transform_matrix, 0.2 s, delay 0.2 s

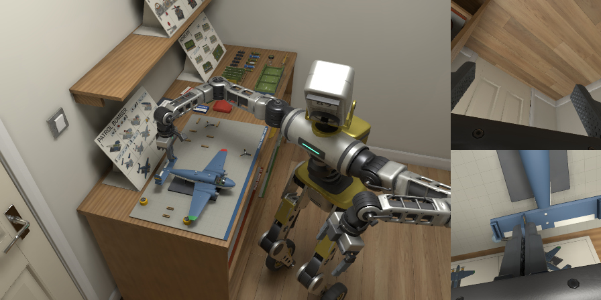R 394 -499 144, 0 0 -100, 85 53 1, 2. L 359 281 271, 29 -17 -94, 50 86 0, 110. Base. Camera 951 565 1228, -46 -58 -67, -76 65 -3
right matrix: -0.529 0.848 0.005 0.394 0.848 0.529 0.003 -0.499 0.000 0.006 -1.000 0.144; gripper: 0.002
left matrix: -0.813 0.504 0.292 0.359 0.474 0.864 -0.171 0.281 -0.338 -0.001 -0.941 0.271; gripper: 0.110
base: 0.000 0.000 0.000

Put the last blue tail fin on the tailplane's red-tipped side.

right matrix: -0.528 0.849 0.001 0.360 0.849 0.528 0.001 -0.538 0.000 0.002 -1.000 0.138; gripper: 0.000
left matrix: -0.813 0.504 0.292 0.359 0.474 0.864 -0.170 0.281 -0.338 0.000 -0.941 0.271
